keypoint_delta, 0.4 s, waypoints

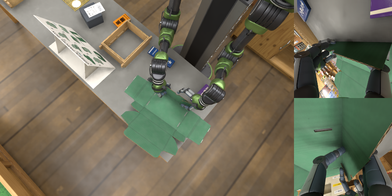R 167 1145 376, 42 90 -5, 50 -19 84, 0, tips 0 -2 141, 12 11 144, -12 12 144. L 258 1104 326, -61 70 37, 24 61 -76, 70, tips 0 44 146, 12 -43 147, -12 -43 147. Base. Camera 1167, 5 96 28, 100 -5 0

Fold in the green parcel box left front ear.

R500506500501500502501500502t500518489i500480490m500476487 L525499461476485489464479467t500498500i500499500m500500500 B500500500
